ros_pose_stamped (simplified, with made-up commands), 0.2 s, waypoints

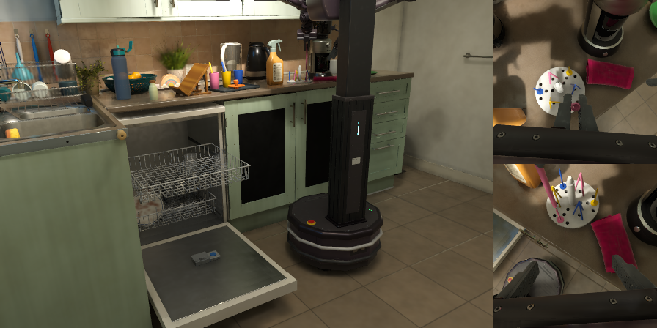R 403 -196 1060, 35 36 -86, 72 -70 0, 110. L 479 -69 1114, 46 -26 -85, -50 -86 0, 9. Base. Camera -1645 1081 1219, 89 -31 -33, -34 -94 -3
right_pose: {position: {x: 0.4027, y: -0.1961, z: 1.0595}, orientation: {x: -0.889, y: -0.376, z: -0.239, w: 0.102}}
right_gripper: {position: 0.1100}
left_pose: {position: {x: 0.4786, y: -0.0689, z: 1.1135}, orientation: {x: 0.928, y: -0.250, z: 0.266, w: 0.070}}
left_gripper: {position: 0.0095}
base: {forward: 0.0000, left: 0.0000, turn_left: 0.000}

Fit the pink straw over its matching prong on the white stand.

right_pose: {position: {x: 0.4024, y: -0.1965, z: 1.0594}, orientation: {x: -0.891, y: -0.370, z: -0.241, w: 0.102}}
left_pose: {position: {x: 0.4786, y: -0.0689, z: 1.0985}, orientation: {x: 0.929, y: -0.248, z: 0.265, w: 0.071}}
left_gripper: {position: 0.0070}
base: {forward: -0.0004, left: 0.0000, turn_left: 0.000}
